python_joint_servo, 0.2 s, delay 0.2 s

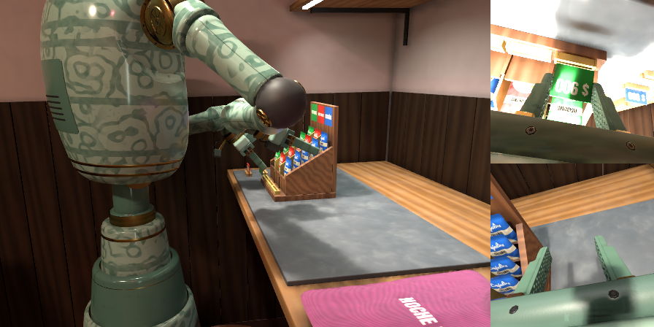R joints 17 59 -64 137 14 -121 141, 367 -328 987, 77 -45 -44, -51 -86 -1, 57. L joints 20 5 -53 98 22 -80 -131, 433 -56 887, 55 -32 -77, 51 86 1, 49. Torso joints 421. Base. Camera -403 -1008 1179, 61 76 -22, 77 -63 -2
right.servo_j([0.290, 1.038, -1.117, 2.390, 0.237, -2.112, 2.466])
right.gripper.move(0.057)
left.servo_j([0.356, 0.082, -0.933, 1.702, 0.382, -1.390, -2.287])
left.gripper.move(0.049)
torso.move(0.421)
base.move(0.000, 0.000, 0.000)

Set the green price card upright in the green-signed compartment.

left.servo_j([0.361, 0.090, -0.944, 1.685, 0.351, -1.334, -2.290])
left.gripper.move(0.046)
